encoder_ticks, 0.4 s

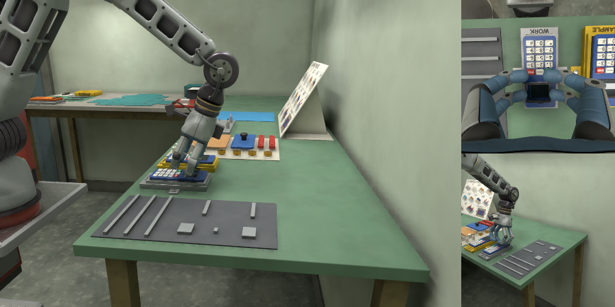R joints -6 27 102 2 73 -85, 767 60 864, -37 0 -93, 0 100 0, 19, tips 19 -20 129, 18 15 127, -18 26 131, -18 -26 131. Torso joints 263. Base. Camera 964 -663 1141, -11 95 -31, 99 12 0
1976,2357,3206,2076,2878,1083,19,19,-20,129,18,15,127,-18,26,131,-18,-26,131,263,0,0,2048

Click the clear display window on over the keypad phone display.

1965,2360,3208,2065,2877,1112,19,19,-21,128,18,15,127,-18,16,127,-18,-17,127,263,0,0,2048
